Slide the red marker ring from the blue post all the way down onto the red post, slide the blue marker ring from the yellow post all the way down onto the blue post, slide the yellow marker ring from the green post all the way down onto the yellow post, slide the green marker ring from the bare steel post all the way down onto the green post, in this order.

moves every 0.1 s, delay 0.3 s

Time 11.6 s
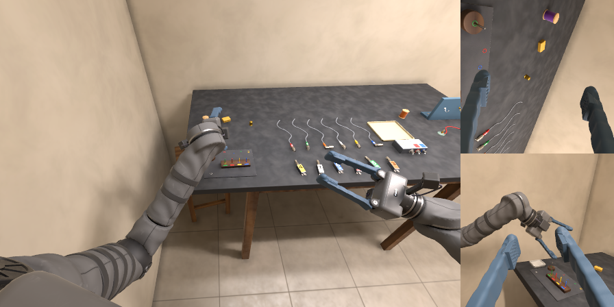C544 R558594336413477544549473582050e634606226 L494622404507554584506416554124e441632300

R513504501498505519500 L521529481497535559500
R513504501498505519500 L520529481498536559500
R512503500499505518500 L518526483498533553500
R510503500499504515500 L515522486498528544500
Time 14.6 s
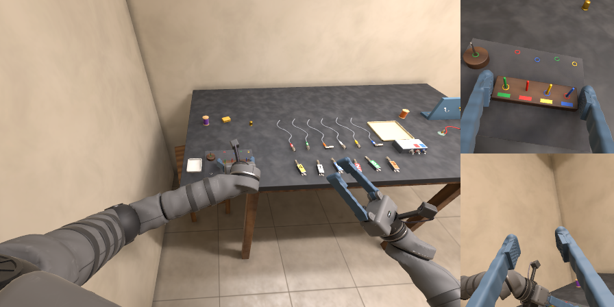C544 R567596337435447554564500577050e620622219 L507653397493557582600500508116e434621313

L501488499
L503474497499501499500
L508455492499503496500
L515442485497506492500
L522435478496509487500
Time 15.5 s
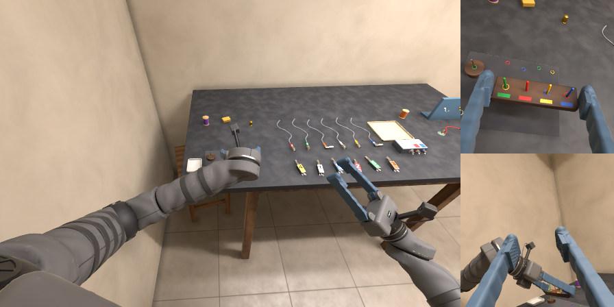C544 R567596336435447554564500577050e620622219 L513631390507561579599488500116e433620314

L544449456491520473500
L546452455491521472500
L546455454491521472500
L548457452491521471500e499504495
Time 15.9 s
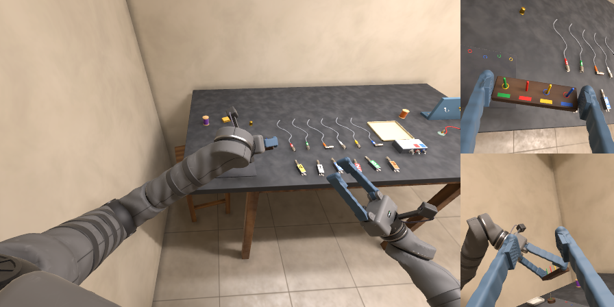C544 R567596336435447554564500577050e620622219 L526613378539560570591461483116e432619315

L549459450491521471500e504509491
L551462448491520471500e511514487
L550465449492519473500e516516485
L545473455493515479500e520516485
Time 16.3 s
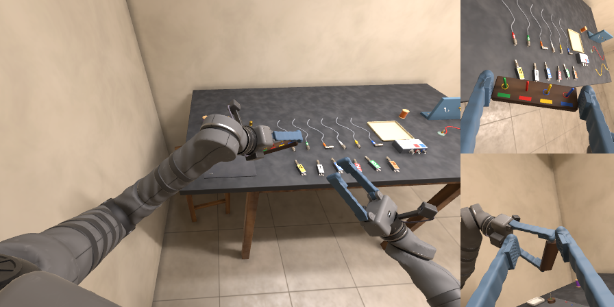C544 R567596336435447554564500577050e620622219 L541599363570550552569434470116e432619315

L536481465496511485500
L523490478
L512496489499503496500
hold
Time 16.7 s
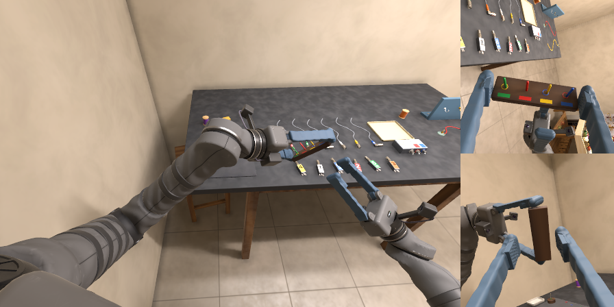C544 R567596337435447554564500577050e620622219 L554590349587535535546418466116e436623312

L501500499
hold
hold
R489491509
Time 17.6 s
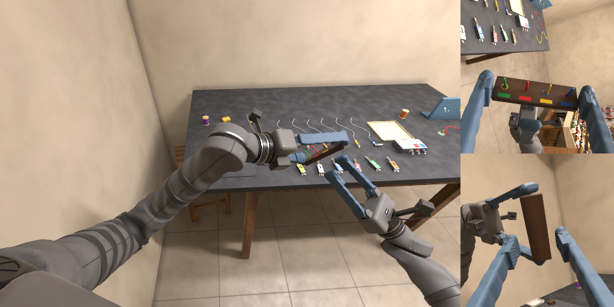C544 R563593340435447555564500577050e619623223 L558589345590531531541415466116e440625310

hold
R499499500500500500472
hold
hold
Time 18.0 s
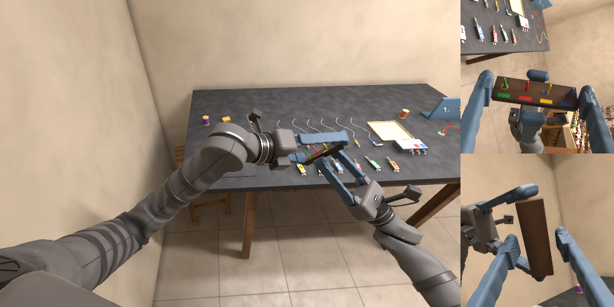C544 R559589343435448555565500576050e618623226 L558589345590531531541415466116e440625310

hold
hold
hold
hold
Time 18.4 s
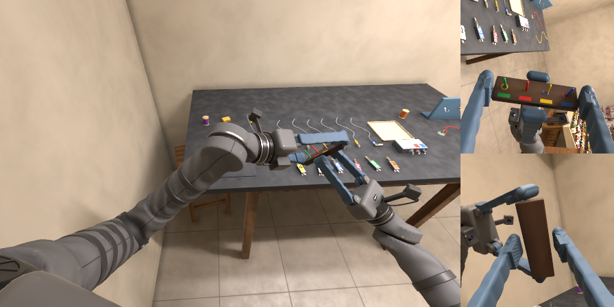C544 R558589343435448555565500576033e618623226 L558589345590531531541415466116e440625310

hold
L500500500500500500510
hold
hold
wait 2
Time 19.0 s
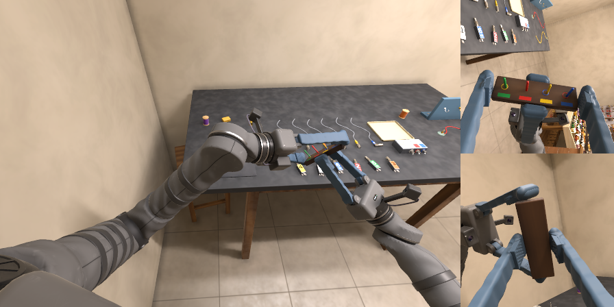C544 R558589343435448555565500576032e618623226 L558589345590531531541415466116e440625310

hold
L498498502
L493495505
L486489511
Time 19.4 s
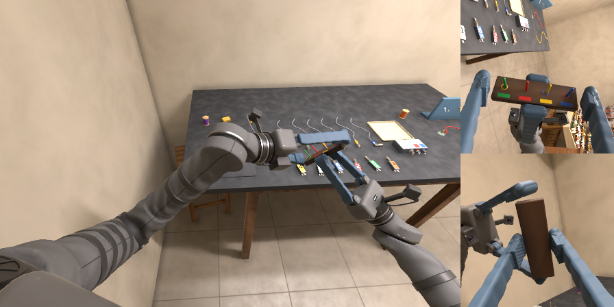C544 R558589343435448555565500576032e618623226 L558589345590531531541415466124e440625310

L479483518
R500500501499500499500 L477483521497497501500e486484516
R500500503497499496500 L479488521492490504500e497485516
R500500506494498492500 L483495518486483507500
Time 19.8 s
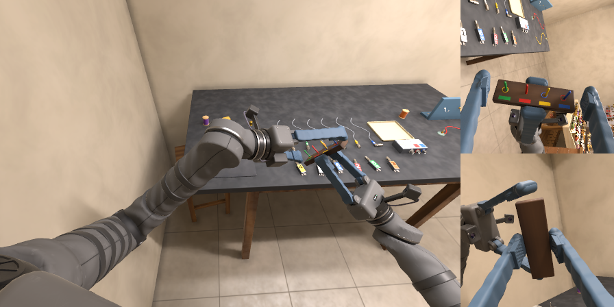C544 R558589343435448555565500576032e618623226 L555586348590531532541415466124e437622312

R501500508491498489500 L486499517480477510500
R501499510490498487500 L487502515476474513500
R501499510489498486500 L488502513474473514500e534458537
R501499510489498486500 L489503510473473516500
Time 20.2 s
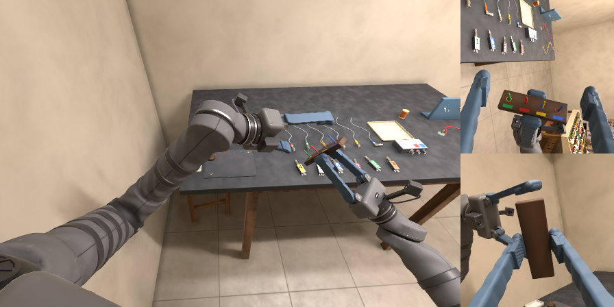C544 R558589345431455557564500577032e623619227 L549583354583540539550415483124e438617318

R502499510489498486500 L490503507472475516500
R502499509489498486500 L491502505471476517500
R502499510489498485500 L492502503469478518500
R502500510489498485500 L493501501468480518500
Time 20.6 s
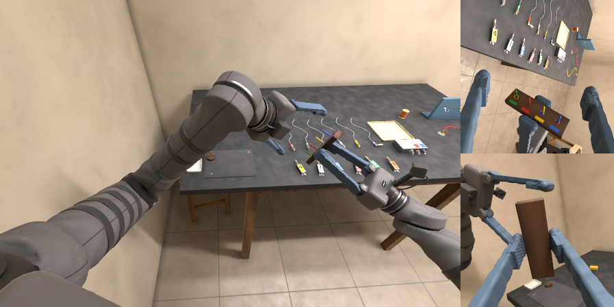C544 R558589348425470559562500578032e630610229 L546584357565562545561423519124e445607327

R502500510489498486500 L493501500467482518500
R502500509489498486500 L492500499466483518500
R502499509489498486500e516448517 L492500499466485518500e515435511
R503499508490498487500 L492499499468488517500e517447506
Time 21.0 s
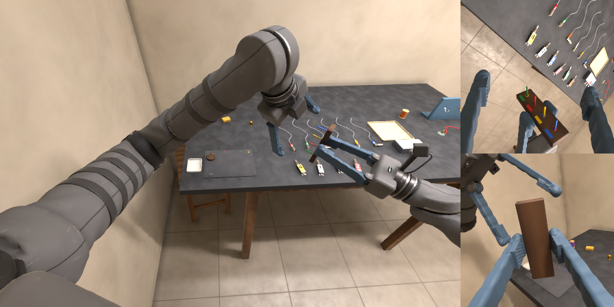C544 R559589351420492559560500580032e640593234 L543585358538588530564452560124e452578341

R502499507492498489500 L493499500473491514500
R503500505494499492500 L495499500481494509500
L497499500489497505500
hold
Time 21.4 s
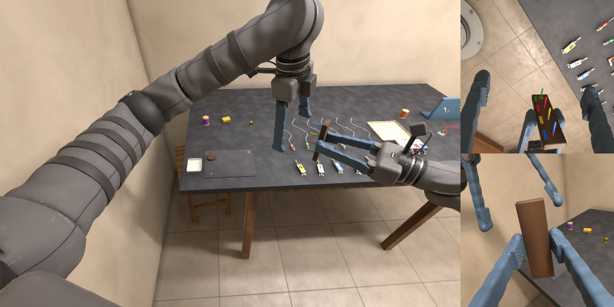C544 R559589354419509558558500582032e644578239 L541586358517599500559490580124e457559344

hold
hold
hold
R499500500498500496500
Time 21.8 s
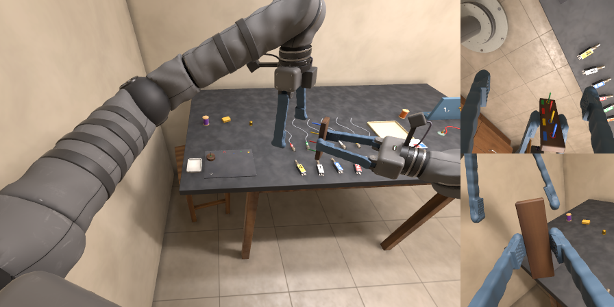C544 R560589355419514557558500582032e645574241 L540585358512599491558500582124e459555344

R499500500495500493500
R499499500493500489500
R500499500492500488500
R501499500493500489500
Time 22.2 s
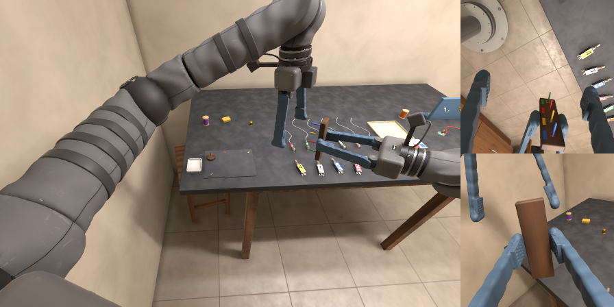C544 R560589355419516557558500582032e645574241 L540585358512599491558500582124e459555344

R500500501494500491500
R493503505
R488505509
R494503504499500499500
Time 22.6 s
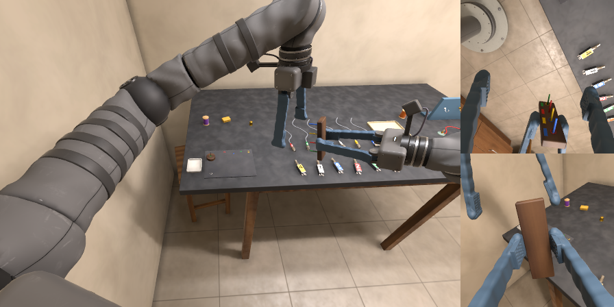C544 R560588355422531555558500582032e646561244 L540585358512599491558500582124e459555344

R504498498
R503498498
R496501503
R497501502
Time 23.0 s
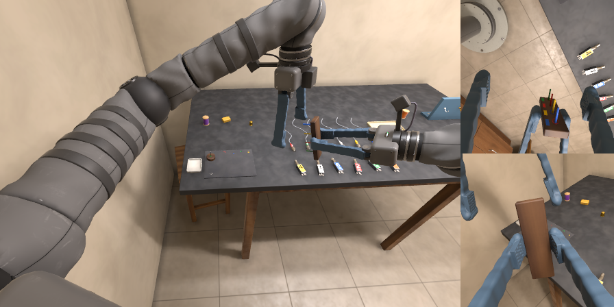C544 R558589356423534554558500582032e645559246 L540585358512599491558500582124e459555343

R505498496
R510496493
R508496494
hold
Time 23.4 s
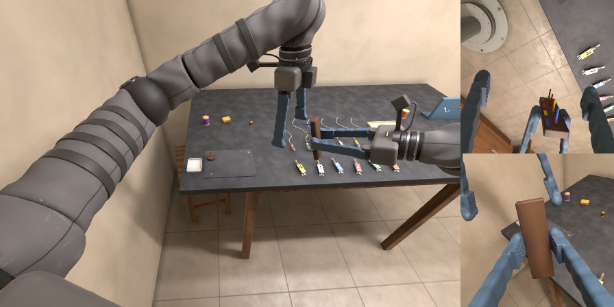C544 R557590356423534554557500582032e645560247 L540585358512599491558500582124e459555343

hold
hold
hold
R492504505
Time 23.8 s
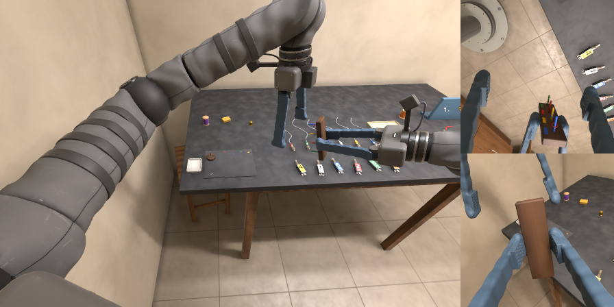C544 R560588355423534554558500582032e646559244 L540585358512599491558500582124e459555343

R488506508
R493503504
R505498497
R510495494
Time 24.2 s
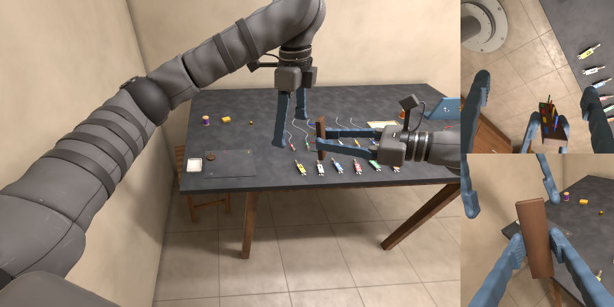C544 R558589356423534554557500582032e645560246 L540585358512599491558500582124e459555344

R507496495
hold
hold
hold
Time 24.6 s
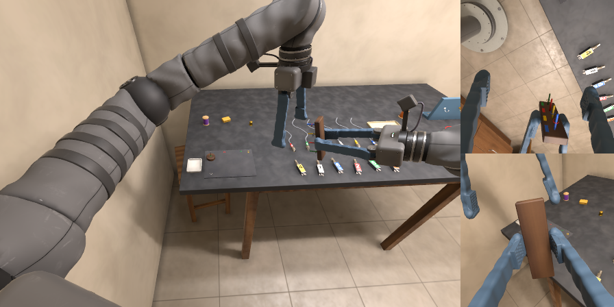C544 R559589355423534554558500582032e646559245 L540585358512599491558500582124e459555344

hold
hold
R493503505e497498508
R489505508e495499513
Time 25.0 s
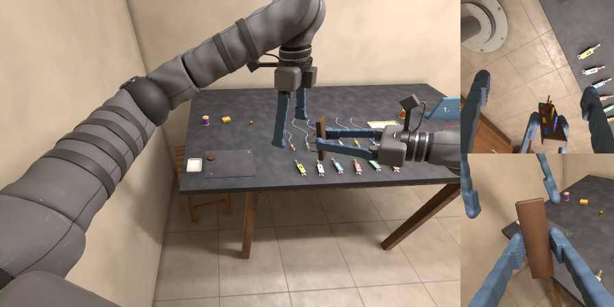C544 R560588355423534554558500582032e646559244 L540585358512599491558500582124e459555344

R494503504e498498507
R505498497
R510496493
R507497495
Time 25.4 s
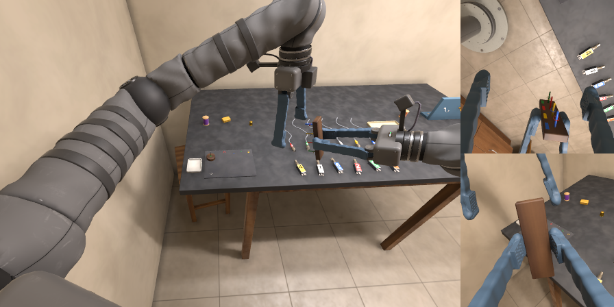C544 R557589357423534554557500582032e645559247 L540585358512599491558500582124e459555344

hold
hold
hold
hold
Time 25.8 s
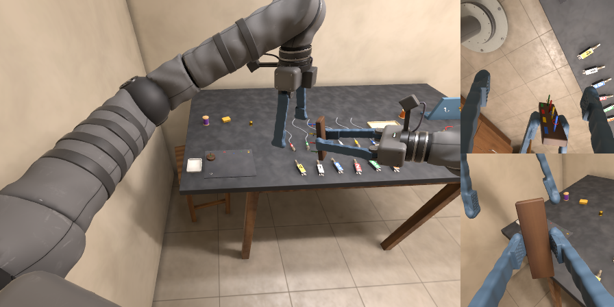C544 R560588355423534554558500582032e646559244 L540585358513599491558500582124e459555344

hold
R493503505
R488505508
R494503504
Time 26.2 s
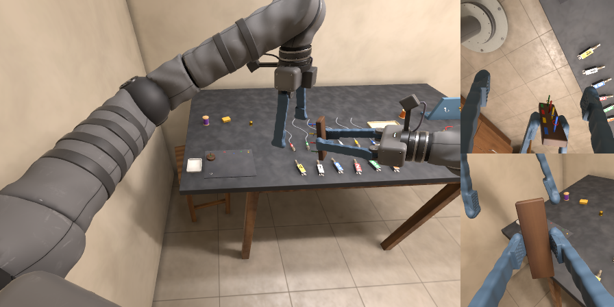C544 R560588355423534554558500582032e646559244 L540585358512599491558500582124e459555344

R503499497
R503499498
R495501503
R497501502
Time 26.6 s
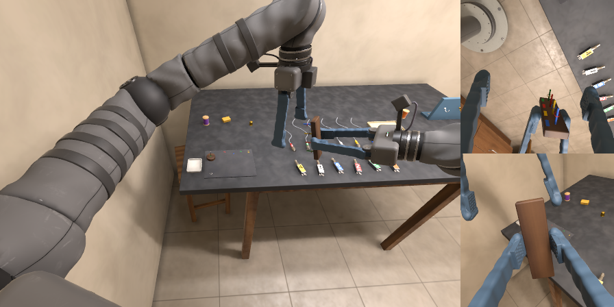C544 R558589356423534554558500582032e645559246 L540585358512599491558500582124e459555343

R505498496
R511496493
hold
hold
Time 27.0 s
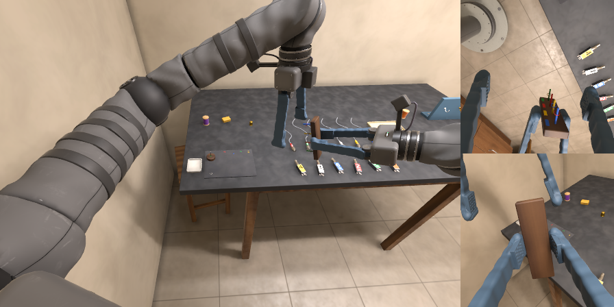C544 R557590356423534554557500582032e645559247 L540585358512599491558500582124e459555343

hold
hold
hold
hold
